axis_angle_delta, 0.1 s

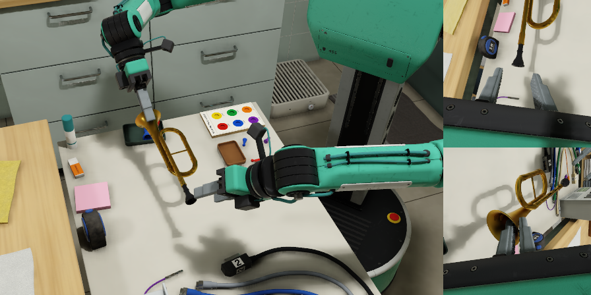R 578 -347 151, 41 61 -68, 45 51 73, 7. L 717 -105 159, 8 -75 -66, -67 45 -59, 44. Camera 1347 242 963, -65 -34 -68, -49 87 4

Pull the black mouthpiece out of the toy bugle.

right position: 0.0 0.0 0.0; rotation: 0.52 -0.86 -0.02 0.2; gripper: 0.0
left position: 0.1 -0.7 -0.8; rotation: -0.81 0.06 0.59 0.4
